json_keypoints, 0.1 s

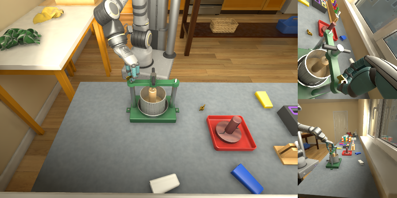R 449 82 203, 3 -3 -100, 60 80 -1, 10, tips 13 26 105, 18 49 105, 3 49 105. Base. Camera 868 257 576, -65 -17 -74, -25 97 0
{"arm": {"points": [445.4, 86.1, 322.8, 440.4, 70.1, 203.0, 458.4, 94.3, 202.8], "thumb": [13.4, 25.9, 104.6], "index": [17.9, 48.7, 104.8], "middle": [3.0, 48.6, 105.1]}, "base": [0.0, 0.0, 0.000]}

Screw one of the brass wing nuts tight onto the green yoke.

{"arm": {"points": [445.6, 86.3, 317.0, 443.7, 74.1, 197.2, 456.1, 89.8, 197.1], "thumb": [13.4, 34.1, 102.4], "index": [17.7, 45.4, 103.7], "middle": [3.7, 43.1, 102.5]}, "base": [0.0, 0.1, 0.000]}
